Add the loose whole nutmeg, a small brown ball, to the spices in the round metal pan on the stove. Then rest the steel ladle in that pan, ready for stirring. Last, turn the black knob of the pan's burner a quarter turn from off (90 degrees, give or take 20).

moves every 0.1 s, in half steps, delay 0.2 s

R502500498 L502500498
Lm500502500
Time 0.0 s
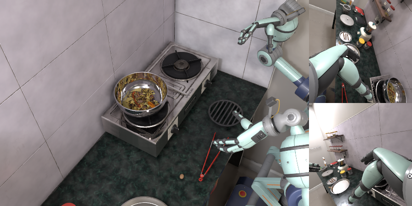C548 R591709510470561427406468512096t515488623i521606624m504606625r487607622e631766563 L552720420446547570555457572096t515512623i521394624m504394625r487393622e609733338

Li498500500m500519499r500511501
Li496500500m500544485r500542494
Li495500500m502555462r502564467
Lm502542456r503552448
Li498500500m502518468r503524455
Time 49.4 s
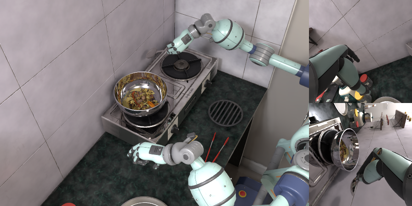C548 R507750552437568538449500414000t514541624i517550625m506545562r490543556e618757553 L482745407464593511589537473057t515503624i515404626m506456574r490460566e568755340

Rt502513496
Ri502487495
Rt502514495
Rt502515495i502486494
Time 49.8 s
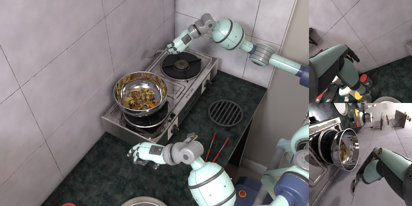C548 R507750552437568538449500414000t514540625i517550625m506545562r490543556e618757553 L482745407464593511589537474057t515503624i515404626m506456574r490460566e568755340

hold
Ri502486494
Rt502515495
Rt502516495
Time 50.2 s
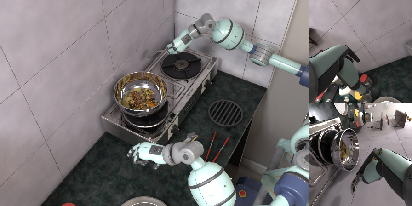C548 R507750552437568538449500414000t514541625i517550625m506545562r490543556e618757553 L482745407464593511589537473057t515503624i515404626m506456574r490460566e568755340

Ri503485493
Rt503516494i503484493
hold
hold
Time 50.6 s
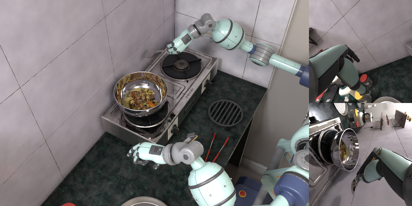C548 R507750552437568538449500414000t514541625i517550625m506545562r490543556e618757553 L482745407464593511589537474057t515503624i515404626m506456574r490460566e568755340

Ri503484494
Rt502511496i502488495
Rt502507498i502491497
Rm500500501
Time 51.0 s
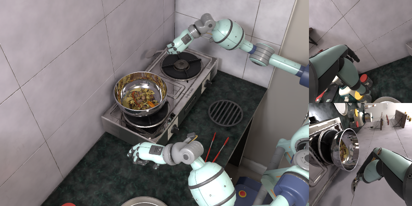C548 R507750552437568538449500414000t514542624i517551625m506545562r490543556e618757553 L482745407464593511589537473057t515503624i515404626m506456574r490460566e568755340

Rm500500502r500499501
hold
hold
Rt501509497
